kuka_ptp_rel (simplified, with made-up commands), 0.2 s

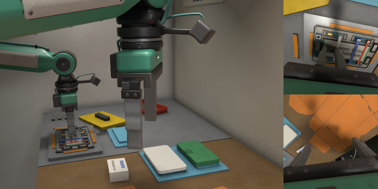R joints 41 10 -63 86 40 -97 60, 529 9 194, 0 0 -100, 0 -100 0, 110. L joints -32 1 22 110 13 -80 8, 213 396 31, 1 0 -100, 47 -88 1, 20. Torso joints 824. Base. Camera 622 -423 353, -21 95 -24, 98 21 -3

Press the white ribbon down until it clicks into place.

L: GRIP(20.5)
